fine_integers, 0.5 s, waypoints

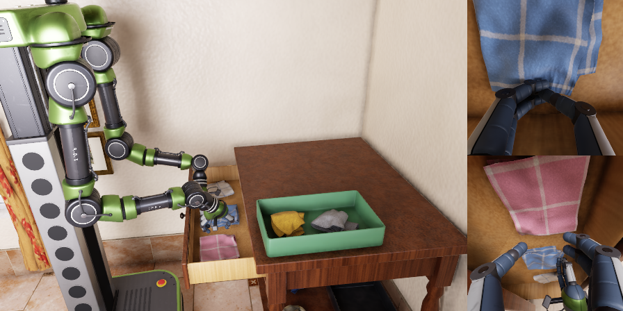R 434 -78 703, 3 37 -93, -100 8 0, 56, tips 0 -37 145, 12 36 146, -12 36 147. L 398 114 629, 7 0 -100, -23 -97 -2, 0, tips 0 -1 138, 12 -3 142, -12 -2 142. Base. Camera 363 -1187 1542, 12 89 -43, 99 -16 -5
43394,-7755,70277,-19240,20843,3760,5579,0,-3705,14535,1152,3597,14628,-1152,3572,14661,39784,11367,62919,-31085,3686,-1064,0,0,-124,13761,1152,-254,14189,-1151,-219,14153,0,0,0

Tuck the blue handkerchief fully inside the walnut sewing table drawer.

43382,-7751,70273,-19242,20847,3757,5636,0,-3745,14549,1151,3667,14632,-1152,3643,14683,39741,11161,62954,-31078,3694,-1072,0,0,385,14527,1151,-106,14649,-1151,-258,14664,3,-1,0
